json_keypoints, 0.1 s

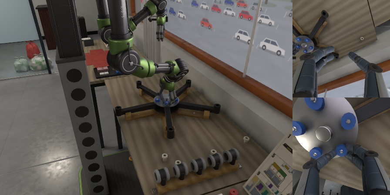R 340 -58 95, -1 -1 -100, 56 -83 0, 17, tips 0 -18 144, 12 17 146, -12 14 145. L 449 298 362, 0 0 -100, 58 81 0, 36, tips 0 27 145, 12 -25 146, -12 -26 146. Base. Camera -85 -1026 740, 26 83 -50, 95 -32 -3
{"right": {"points": [340.6, -56.7, 214.8, 329.6, -42.3, 94.7, 350.2, -72.9, 94.8], "thumb": [0.0, -18.3, 143.5], "index": [11.5, 17.5, 145.8], "middle": [-11.5, 14.1, 144.9]}, "left": {"points": [449.0, 298.5, 481.7, 465.5, 320.7, 361.7, 433.1, 275.6, 361.8], "thumb": [0.0, 27.0, 145.1], "index": [11.5, -25.5, 146.0], "middle": [-11.5, -25.9, 146.4]}, "base": [0.0, 0.0, 0.000]}

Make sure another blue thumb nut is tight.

{"right": {"points": [341.3, -56.7, 215.4, 338.8, -46.3, 95.4, 342.5, -66.4, 95.3], "thumb": [0.0, 9.7, 129.5], "index": [11.5, -6.2, 134.9], "middle": [-11.5, -4.9, 135.9]}, "left": {"points": [448.6, 298.6, 481.8, 465.0, 320.8, 361.8, 432.6, 275.7, 361.9], "thumb": [0.0, 26.9, 145.2], "index": [11.5, -25.8, 146.1], "middle": [-11.5, -25.5, 146.4]}}
